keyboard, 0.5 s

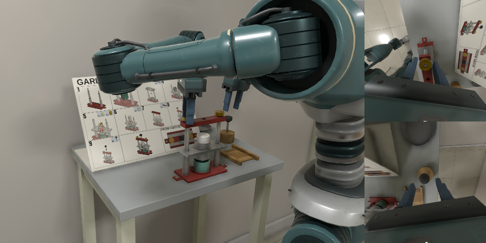R 198 335 1187, -13 99 6, 72 5 69, 52. L 26 284 881, 0 100 0, -20 0 98, 39. Base. Camera 473, 1 32 95, 100 -3 0

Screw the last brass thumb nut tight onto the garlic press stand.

L> w1 e1 x39
